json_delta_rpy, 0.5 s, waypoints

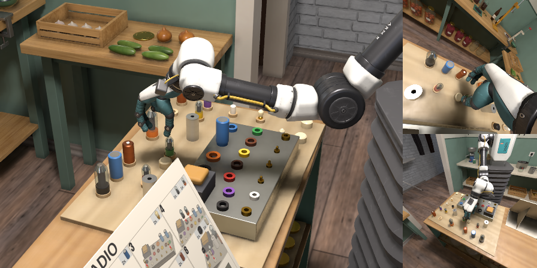R 587 -262 136, -2 0 -100, 83 -56 -1, 40, tips 15 19 125, 24 75 125, 6 74 126, -10 40 66, -22 39 59. Base. Camera 519 946 882, -2 -84 -53, -100 3 0

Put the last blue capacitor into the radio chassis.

{"arm": {"position": {"x": 103.4, "y": 26.7, "z": -26.9}, "rotation": {"roll": 0.1, "pitch": -0.8, "yaw": 37.6}, "thumb": {"thumb_x": 0.1, "thumb_y": -0.2, "thumb_z": 0.0}, "index": {"index_x": 0.0, "index_y": 0.1, "index_z": 0.0}, "middle": {"middle_x": 0.0, "middle_y": -0.5, "middle_z": 0.0}, "ring": {"ring_x": -0.1, "ring_y": 0.1, "ring_z": -0.4}, "little": {"little_x": 0.2, "little_y": 0.0, "little_z": 0.0}}, "base": {"forward": 0.2, "left": 0.0, "turn_left": 0.0}}
